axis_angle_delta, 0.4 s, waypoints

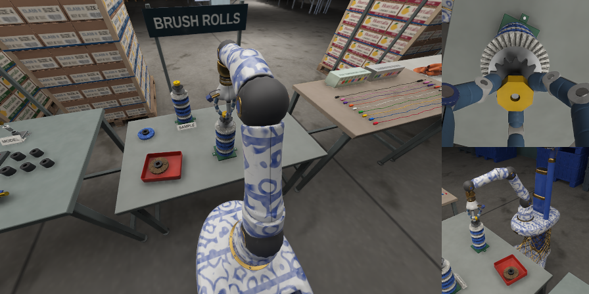R 548 -57 292, 0 0 -100, 99 -11 0, 34, tips 0 -25 147, 21 11 147, -21 13 146. Base. Head -17 50. Camera 14 129 724, 61 -19 -77, -29 -96 0

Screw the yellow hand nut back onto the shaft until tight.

position: 0.0 0.0 -0.2; rotation: 0.00 0.00 -1.00 48.1; gripper: 1.7; thumb: 0.0 2.3 -1.3; index: -3.2 -1.3 -2.1; middle: 2.9 -2.1 -2.0
base: 0.0 0.0 0.0
head: 0.1 0.0
